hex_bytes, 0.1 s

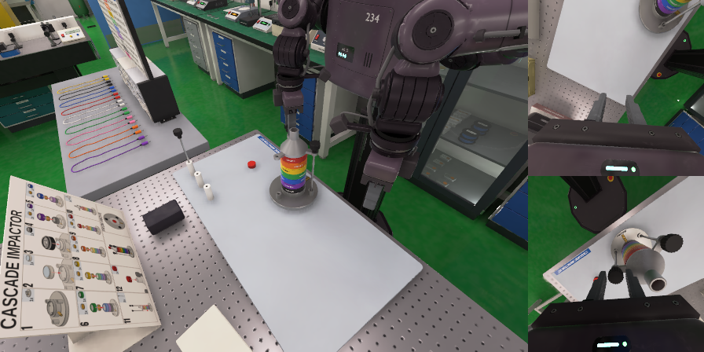R 46 418 629, 0 100 0, 11 0 -99, 35. L 186 389 328, 0 100 0, 52 0 85, 35. Base. Camera 652, -5 70 71, 100 7 0

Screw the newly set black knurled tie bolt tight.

7FF7F98077FE800781FFF800800800800800800AE4800800800
